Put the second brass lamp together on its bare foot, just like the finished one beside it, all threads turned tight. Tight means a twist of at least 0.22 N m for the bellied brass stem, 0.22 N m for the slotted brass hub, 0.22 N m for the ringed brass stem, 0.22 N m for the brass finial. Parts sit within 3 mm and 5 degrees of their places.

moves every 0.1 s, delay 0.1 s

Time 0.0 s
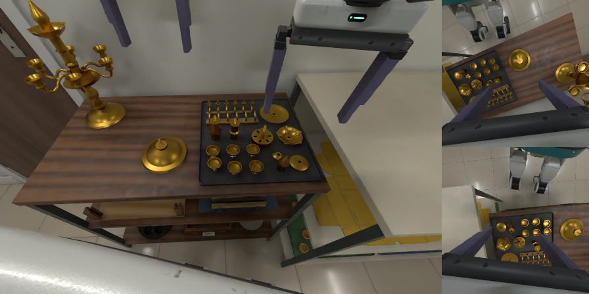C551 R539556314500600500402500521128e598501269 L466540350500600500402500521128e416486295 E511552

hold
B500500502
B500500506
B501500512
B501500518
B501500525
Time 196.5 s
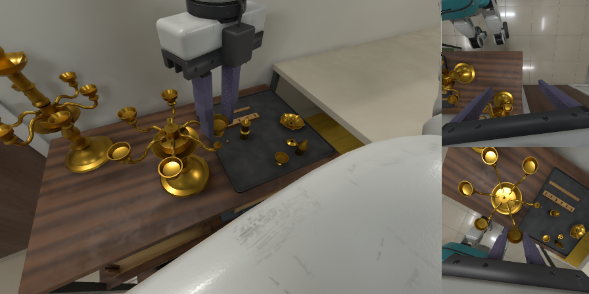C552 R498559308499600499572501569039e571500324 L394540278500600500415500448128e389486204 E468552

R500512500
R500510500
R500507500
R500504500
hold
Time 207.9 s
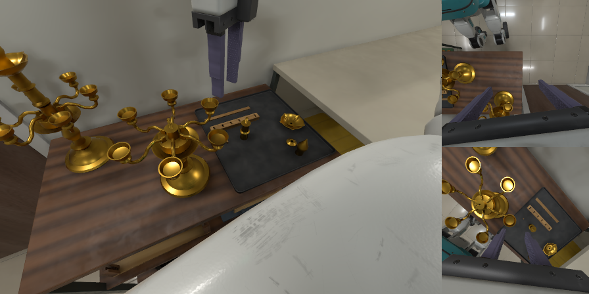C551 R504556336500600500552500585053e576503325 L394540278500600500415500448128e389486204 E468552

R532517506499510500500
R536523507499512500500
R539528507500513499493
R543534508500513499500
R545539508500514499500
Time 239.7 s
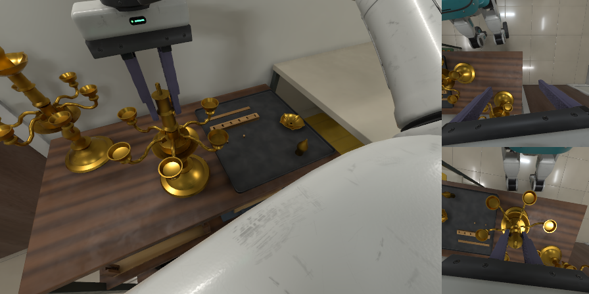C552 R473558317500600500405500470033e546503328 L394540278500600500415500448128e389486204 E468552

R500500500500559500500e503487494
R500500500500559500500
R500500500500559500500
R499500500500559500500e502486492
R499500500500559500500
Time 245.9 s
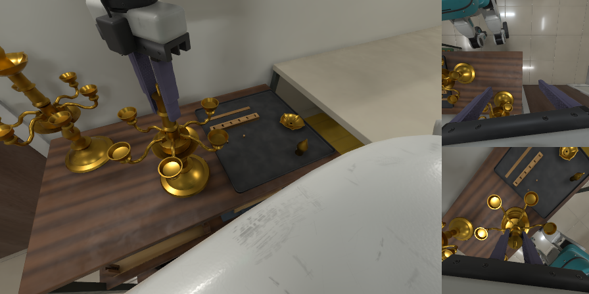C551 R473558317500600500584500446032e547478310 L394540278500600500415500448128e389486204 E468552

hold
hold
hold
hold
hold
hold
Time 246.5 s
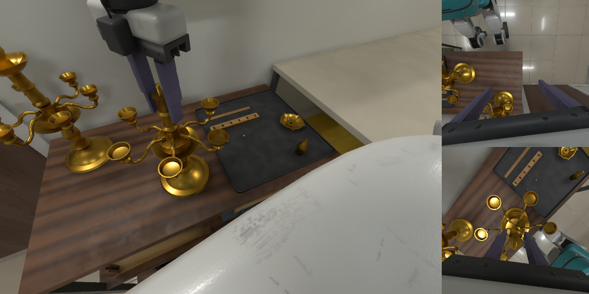C552 R473559317500600500583500444046e547478310 L394540278500600500415500448128e389486204 E468552

hold
R500486500
R500472500
R500466500500499500500e502491490
R500467500
R503471502500498500500
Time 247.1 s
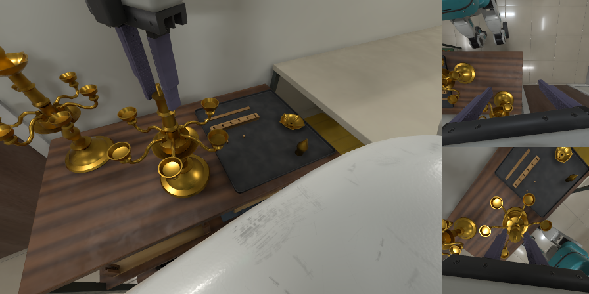C551 R473549317500600500583500445046e547475308 L394540278500600500415500448128e389486204 E468552

R506476504500496500500
R510481506500494500500
R513487507500492500500
R517493510500489500500
R521498512500486499500
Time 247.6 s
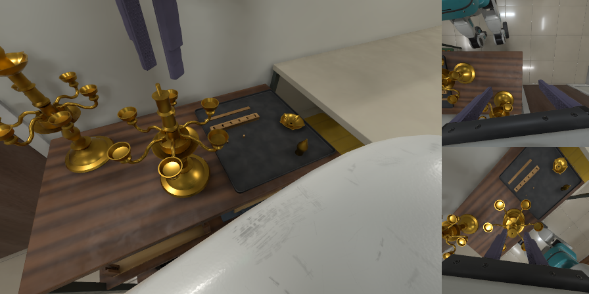C551 R476537319500600500587501451046e551474307 L394540278500600500415500448128e389486204 E468552

R524503514500484499500
R526507515500482500500
R529511517500480500500
R532515519500479499500
R535519521500477499500e531519509
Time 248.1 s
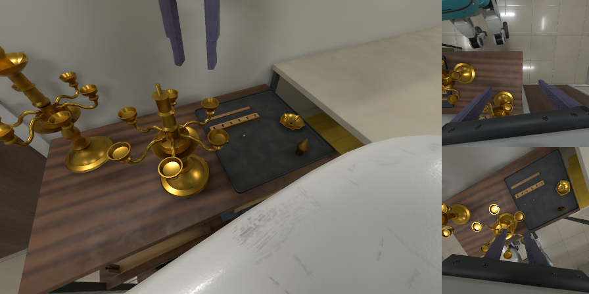C551 R489538326499600500598501479046e564480312 L394540278500600500415500448128e389486204 E468552

R538522522500475499500e534522508
R541526523500473500500e536527508
R543530524500471500500e537531507
R545534525500470499500e536534504
R545536526500470499540e534535501
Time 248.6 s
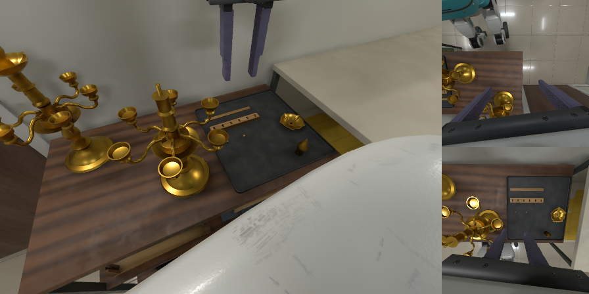C551 R512552339499600500595501532046e584494316 L394540278500600501415500448128e389486204 E468552

R545537526500470499540e532535498
R545538526500470499540e530533495
R544539525500470500540e527532493
R542541525501471500540e524533492
R542542524501471500500e520534492
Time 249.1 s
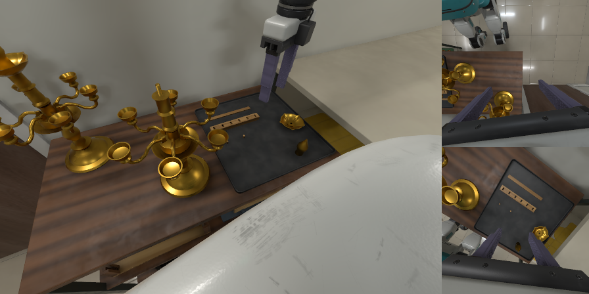C551 R537573353500600499563501578085e601513314 L394540278500600501415500448128e389486204 E468552

R541542524500472499500
R539541523501474499500
R535539520501476500500
R529536516500480500500
R522532513500485500500
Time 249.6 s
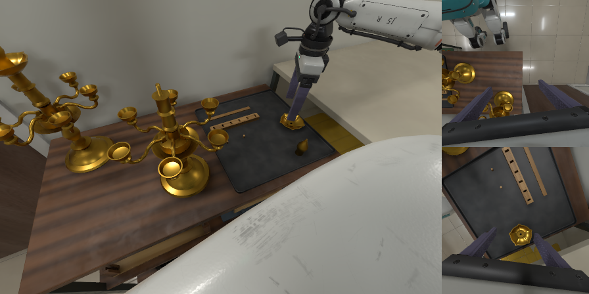C552 R557593364500600500521500598103e610527310 L394540278500600500415500448128e389486204 E468552

R514527509501490500500
R508522505501495500500
R503512502501498500500
hold
hold
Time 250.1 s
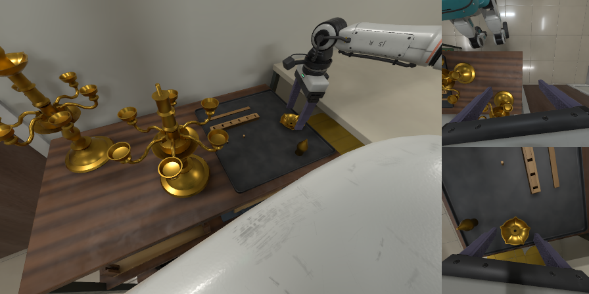C551 R566609369500600499500501600103e610530309 L394540278500600500415500448128e389486204 E468552

hold
R500500500
hold
R500504500
R500512499
R500516499
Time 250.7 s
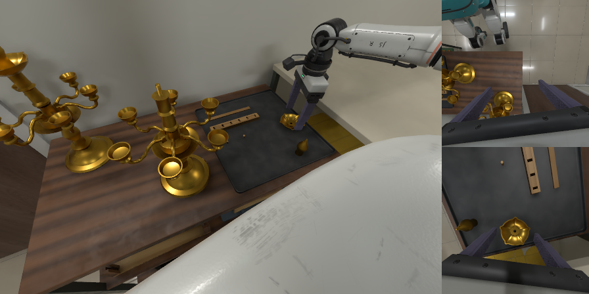C551 R566609369500600500500500600103e610530309 L394540278500600500415500448128e389486204 E468552

R500513499
R500508500
hold
hold
hold
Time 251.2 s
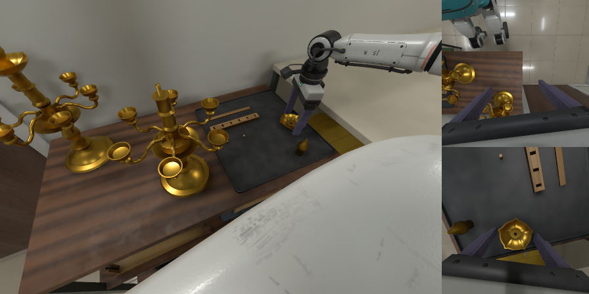C551 R566615369500600500500500600103e610530310 L394540278500600500415500448128e389486204 E468552

R500500500500500500460
R500500500500500500460
R500500500500500500460
hold
R500500500500500500460
R500500500500500500490
R499493500500500500490
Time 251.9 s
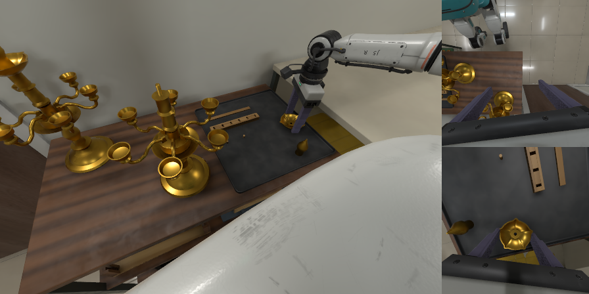C551 R566615369500600500500500600083e610531310 L394540278500600500415500448128e389486204 E468552

R498481499500500500490
R495471497
R491468494500499499500
R485467492500497499500
R480466490499496500500
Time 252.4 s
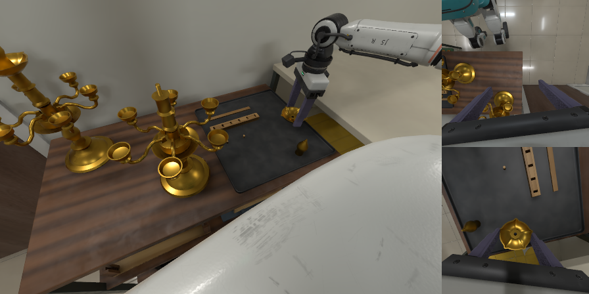C551 R564604367500600500499500600082e611530309 L394540278500600500415500448128e389486204 E468552

R476464486499496500500
R471461483500496500500
R465459480500495500500
R461457478499494500500
R459457477499493500500
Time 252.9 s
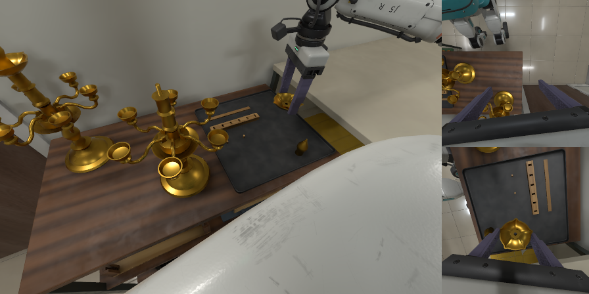C551 R549584359501600501491500600082e607524312 L394540278500600500415500448128e389486204 E468552

R458457476499493501500
R457458475500493501500
R456460475500493500500
R455461475500493500500e466468509
R454462474499492501500e464467506
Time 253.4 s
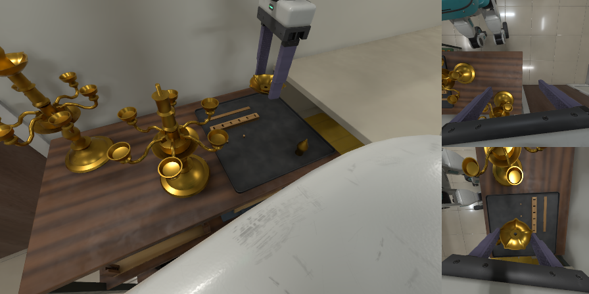C551 R526561346501600500478500598082e593511319 L394540278500600500415500448128e389486204 E468552

R453463473500492501500
R453465473500493501500
R453467474500493500500
R454470474500492500500e456475496
R456474475500493501500e459477493
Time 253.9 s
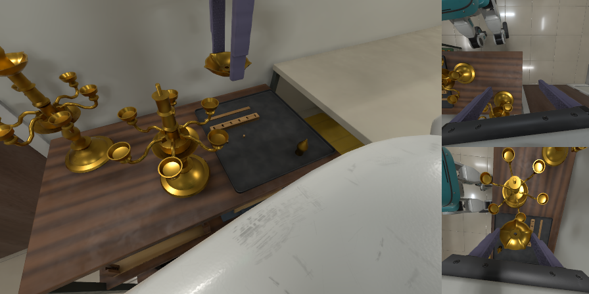C551 R500541332501600500464500593082e571495322 L394540278500600500415500448128e389486204 E468552

R460478477500494501500e463482492
R465484480500494501500
R469490483500495501500
R475497486500496501500
R481504489500497500500
